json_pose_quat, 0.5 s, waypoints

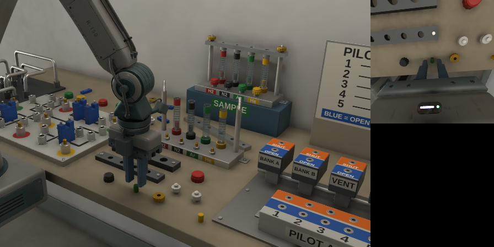R 249 -333 885, 0 0 -100, 0 -100 0, 24. Base. Camera -357 -849 1369, 77 49 -40, 55 -83 3
{"arm": {"position": [0.249, -0.333, 0.885], "rotation": [0.001, -1.000, -0.002, -0.001], "gripper": 0.024}, "base": [0.000, 0.000, 0.000]}

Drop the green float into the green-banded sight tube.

{"arm": {"position": [0.250, -0.332, 0.873]}}
